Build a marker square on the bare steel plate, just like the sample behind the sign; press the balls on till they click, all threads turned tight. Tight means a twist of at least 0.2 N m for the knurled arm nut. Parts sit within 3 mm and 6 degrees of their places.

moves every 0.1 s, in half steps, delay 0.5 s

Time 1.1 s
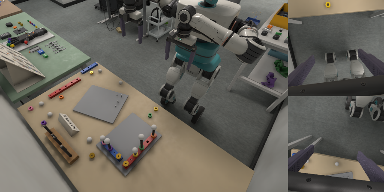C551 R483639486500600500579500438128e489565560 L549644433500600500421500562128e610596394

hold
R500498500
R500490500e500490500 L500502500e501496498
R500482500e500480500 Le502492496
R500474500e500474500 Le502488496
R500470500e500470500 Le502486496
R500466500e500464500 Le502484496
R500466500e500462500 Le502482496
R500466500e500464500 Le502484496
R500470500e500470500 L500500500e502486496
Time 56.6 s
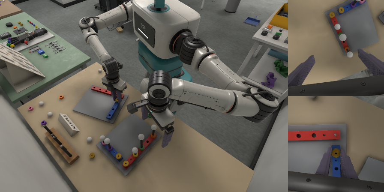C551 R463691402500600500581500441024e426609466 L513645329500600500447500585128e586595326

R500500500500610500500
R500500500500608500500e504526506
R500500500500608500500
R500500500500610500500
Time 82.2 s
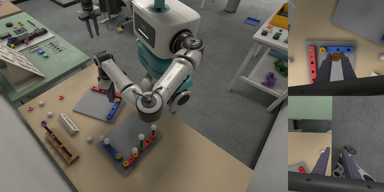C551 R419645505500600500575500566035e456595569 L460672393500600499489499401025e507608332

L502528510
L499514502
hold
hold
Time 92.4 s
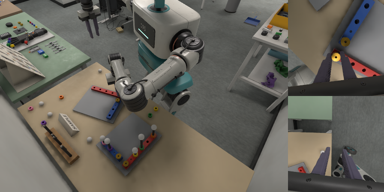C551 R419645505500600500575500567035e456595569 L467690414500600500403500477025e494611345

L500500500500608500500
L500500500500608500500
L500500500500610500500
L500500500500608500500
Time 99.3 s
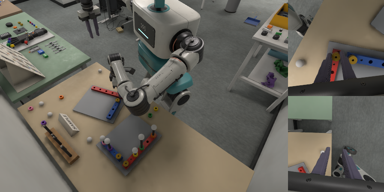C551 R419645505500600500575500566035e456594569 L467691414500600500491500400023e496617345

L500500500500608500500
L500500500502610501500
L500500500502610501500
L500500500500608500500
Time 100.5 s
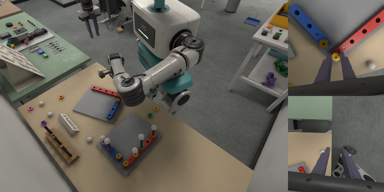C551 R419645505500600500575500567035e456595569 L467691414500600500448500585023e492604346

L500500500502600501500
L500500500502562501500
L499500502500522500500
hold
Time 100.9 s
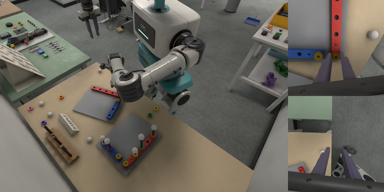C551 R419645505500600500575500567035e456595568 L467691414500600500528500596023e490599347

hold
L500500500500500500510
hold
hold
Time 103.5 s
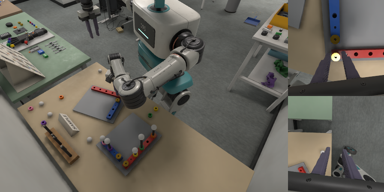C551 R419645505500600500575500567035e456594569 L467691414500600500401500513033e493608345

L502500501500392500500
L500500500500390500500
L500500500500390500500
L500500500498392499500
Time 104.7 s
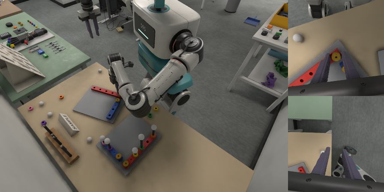C551 R418645505500600500575500566035e456595569 L467690414500600500572500430033e498623345

L500500500500498500500
L500500500500500500487
hold
hold
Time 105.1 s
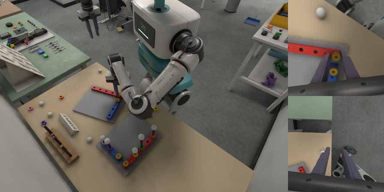C551 R419645505500600500575500567035e456595569 L467690414500600500600500504033e500629347

hold
hold
hold
L499500502500508500500
L499500502500546500495
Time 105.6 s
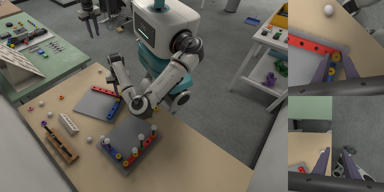C551 R419645505500600500575500567035e456595569 L467691414500600500599500514033e500630347

L499500502502588501500
L499500502502606501500e489466491
L500500500500608500500
L500500500500608500500
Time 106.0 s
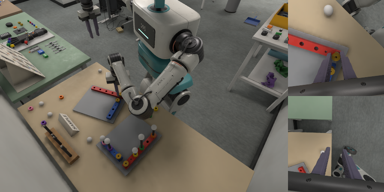C551 R419645505500600500575500566035e456595569 L467691414500600500599500513025e500630347

L500500500500608500500
L500500500500608500500
L500500500500610500500
L500500500502610501500
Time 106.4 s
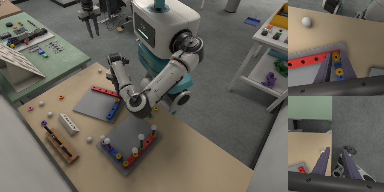C551 R419645505500600500575500567035e456595569 L467691414500600500587500450025e498625346

L500500500502608501500
L500500500500608500500
L500500500500610500500
L500500500500610500500e490470502
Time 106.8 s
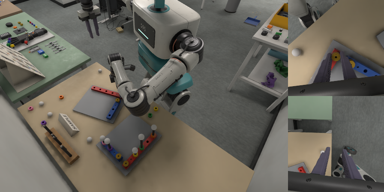C551 R419645505500600500575500566035e456595569 L467691414500600500522500402025e496619345

L500500500500608500500
L500500500500608500500
L500500500500608500500
L500500500500608500500
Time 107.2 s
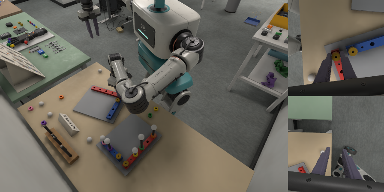C551 R419645505500600500575500567035e456595569 L467691414500600500442500418025e495614345

L500500500500610500500
L500500500500610500500
L500500500500608500500
L500500500500608500500
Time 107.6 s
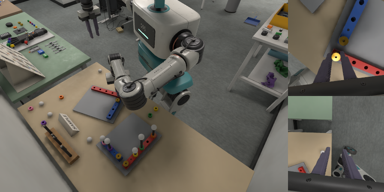C551 R419645505500600500575500567035e456595569 L467691414500600500401500488025e493609345

L498500499500610500500
L498500499500610500500
L498500499500608500500
L498500499500608500500e496482505
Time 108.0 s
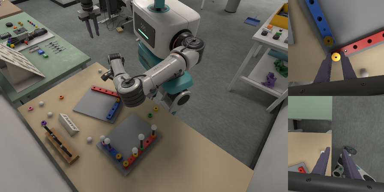C551 R419645505500600500575500567035e456595569 L467691414500600500424500565025e492605346

Re500500500 L500500500500608500500
L500500500502610501500e496480505
L499500502502602501500
L499500502500562500500
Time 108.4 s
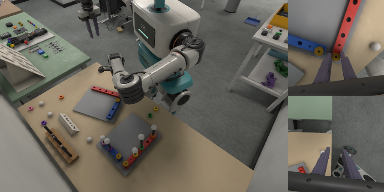C551 R419645505500600500575500566035e456595569 L467691414500600500497500600025e491602347

L499500502500522500500
hold
hold
L500500500499498502510
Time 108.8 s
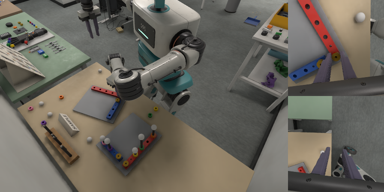C551 R419645505500600500575500566035e456595569 L467691414500600500572500570025e490598347

L500500500499498502508
L499500502500500500500
hold
L500500500500492500500
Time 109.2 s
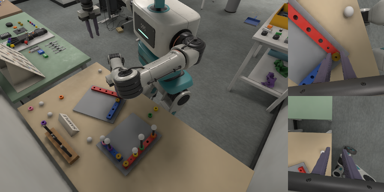C551 R419645505500600500575500566035e456595569 L467691414500600500583500555025e490597348

L501500498500456500500
L501498498500418500500
L500500500500400500500
L500500500500396500500
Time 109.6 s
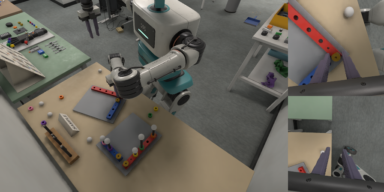C551 R419645505500600500575500566035e456595569 L467691414500600500583500555033e490597348

L500500500500396500500
L500500500500396500500
L500500500500396500500
L500500500500398500500
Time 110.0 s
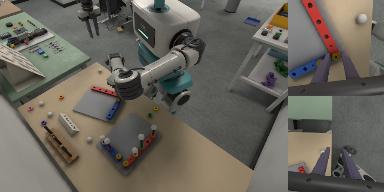C551 R419645505500600500575500567035e456595569 L467691414500600500553500585033e490598348

L500500500500398500500
L500500500500396500500
L500500500500396500500
L500500500500398500500
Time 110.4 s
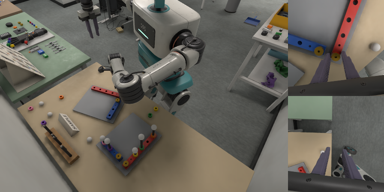C551 R419645505500600500575500567035e456595569 L467691414500600500476500597033e491601347

L500500500500398500500e503508499
L500502500500396500500
L500500500500396500500
L500500500500396500500
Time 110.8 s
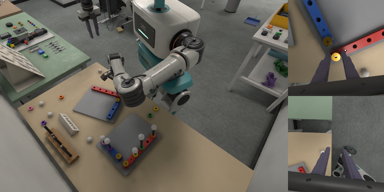C551 R419645505500600500575500567035e456595569 L467691414500600500414500552033e492605346

L500500500500398500500
L500500500500398500500
L500500500500396500500
L500500500497396501500
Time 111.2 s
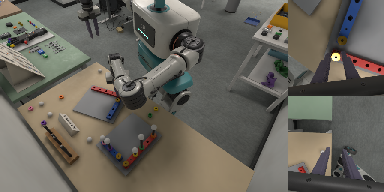C551 R419645505500600500575500566035e456594569 L467691414500600500401500485033e493608345

L500500500498398499500
L499500502500398500500
L500502500500396500500
L500500500500396500500
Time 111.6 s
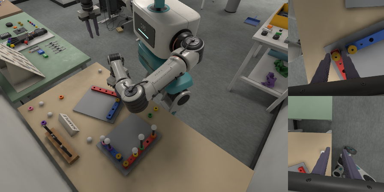C551 R419645505500600500575500567035e456595569 L467691414500600501449501414033e494613345

L500500500499398502500
L500500500500398500500
L500500500500396500500e507520503
L500500500500404500500
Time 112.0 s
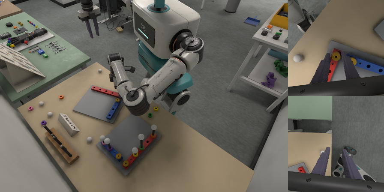C551 R419645505500600500575500566035e456595569 L467691414500600500525500403033e496618345

L500500500500442500500
L500500500498480499500
hold
L500500500500500500467
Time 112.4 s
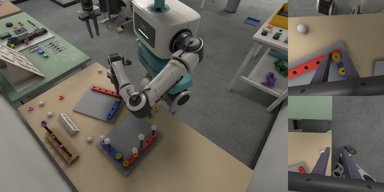C551 R419645505500600500575500566035e456595569 L467691414500600501587500450033e498624346

hold
hold
hold
hold
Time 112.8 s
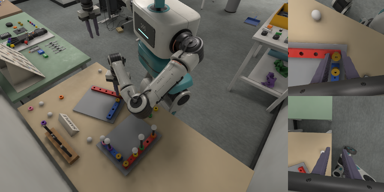C551 R419645505500600500575500567035e456594569 L467691414500600500599500484033e499626346

hold
L500500500500508500500
L500500500500546500500
L500500500500586500500
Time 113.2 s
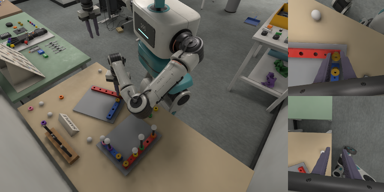C551 R419645505500600500575500567035e456594569 L467691414500600500599500484025e499626346

L500500500500602500500
L500500500500604500500
L500500500500606500500
L500500500500606500500
L500500500500606500500
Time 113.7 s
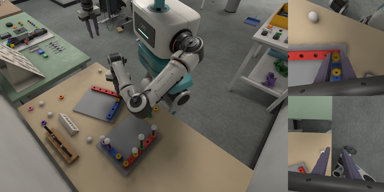C551 R419645505500600500575500566035e456594569 L467691414500600500595500470025e498625346

L500500500500606500500
L500500500500606500500e492474499
L500500500500606500500
L500500500500606500500
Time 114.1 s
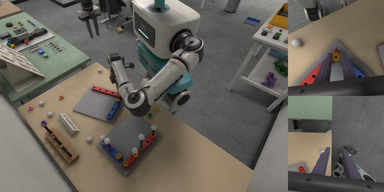C551 R419645505500600500575500566035e456594569 L467691414500600500545500411025e497620345

L500500500500606500500
L500500500500606500500
L500500500500606500500
L500500500500606500500
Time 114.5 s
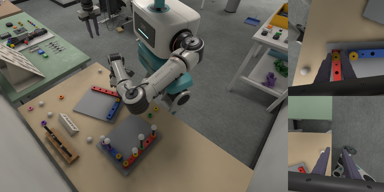C551 R419645505500600500575500566035e456594569 L467691414500600500466500406025e495615345

L500500500500606500500
L500500500500606500500
L500500500500608500500e493478506
L500500500500608500500
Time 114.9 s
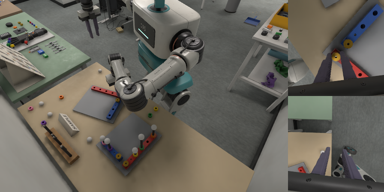C551 R419645505500600500575500566035e456594569 L467691414500600500409500459025e493610345

L500500500500606500500
L500500500500608500500
L500500500500608500500
L500500500500610500500
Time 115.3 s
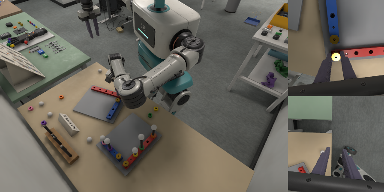C551 R419645505500600500575500567035e456595569 L467691414500600500407500538025e492606346

L500500500500604500500
L500500500500564500500
L500500500500522500500
hold
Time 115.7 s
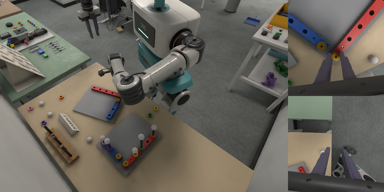C551 R419645505500600500575500567035e456594569 L467691414500600500463500593024e491602346

hold
L500500500500502500512
hold
hold
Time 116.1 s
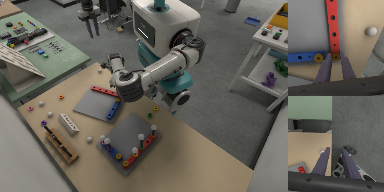C551 R419645505500600500575500567035e456594569 L467691414500600500529500596023e491600347

hold
hold
hold
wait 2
L500486500
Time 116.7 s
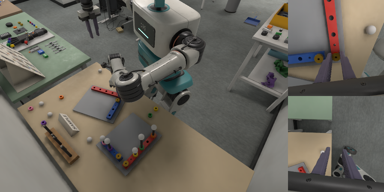C551 R419645505500600500575500566035e456594569 L467691414500600500531500595031e491600347

L499472497
L490458487499494502500
L479450473501488503500
L462452448502482505500
L445456426501474507500
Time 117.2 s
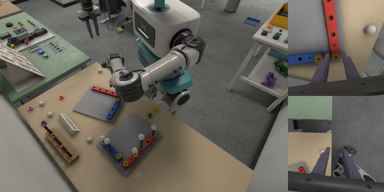C551 R419645505500600500575500566035e456594569 L467690414500600500532500595035e491600347

L438462412500468509500
L432466407500464509500
L431472404500464511500e536484472
L430474401500464511500e528482482
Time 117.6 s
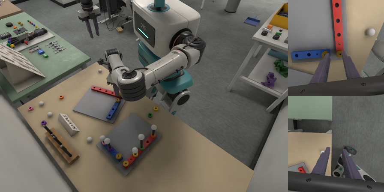C551 R419645505500600500575500567035e456594569 L463681410498600501526500597035e493595344

L430478401498464510500e522490486
L431480399497464512500
L431484399495464511500
L431486399496464509500
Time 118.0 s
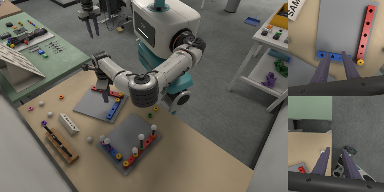C551 R419645505500600500575500567035e456594569 L449673390492600500501500600035e502590335

L431488399495464511500
L431492399493464510500
L431498399493464510500
L434502403493466510500
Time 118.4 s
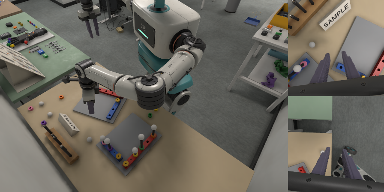C551 R419645505500600500575500566035e456595569 L434668368484599496473500596035e507588332

L443510416492470508500
L455520434493476506500
L469536460496486505500
L484548482497494503500
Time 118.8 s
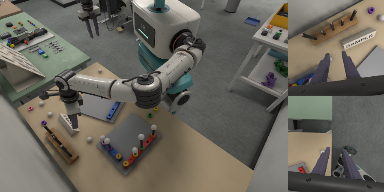C551 R419645505500600500575500566035e456595569 L418665345480597488447500585035e505589333

L493542495
L497528501
L499516502499500502500
hold
